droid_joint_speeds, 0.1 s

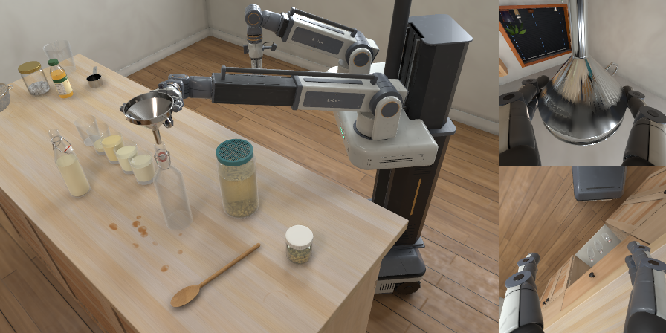R joints 0 113 5 0 -113 -90, 442 -170 1056, 0 0 -100, 0 100 0, 126, tips 0 -75 146, 12 74 147, -12 74 147. L joints 5 101 234 -104 -73 -12, 728 459 1331, 16 94 29, -99 13 9, 112, tips 0 67 146, 12 -57 147, -12 -67 147. Torso joints 623. Camera 481 1356 1899, 1 -75 -66, -100 4 -7

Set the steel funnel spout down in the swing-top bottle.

[0.00, 0.00, 0.000, 0.00, 0.00, 0.00, 0.00, 0.000, 0.000, 0.000, 0.000, 0.000, 0.000, 0.000, 0.000, 0.000, 0.01, -0.04, -0.006, -0.01, 0.00, 0.04, 0.23, 0.000, 0.000, 0.000, 0.000, 0.000, 0.000, 0.000, 0.000, 0.000, 0.000]
